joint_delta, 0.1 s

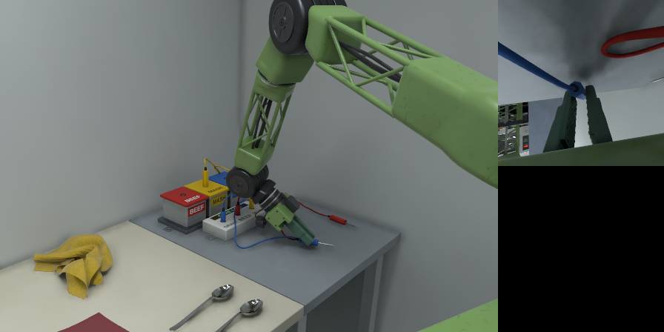R joints 1 71 85 -35 67 -19, 825 -136 21, -54 -53 -66, 71 -70 -1, 15. Torso joints 865. Base. Camera -143 628 662, 81 -48 -34, -50 -87 3

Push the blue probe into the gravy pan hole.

R512463504550490454485 B500500500
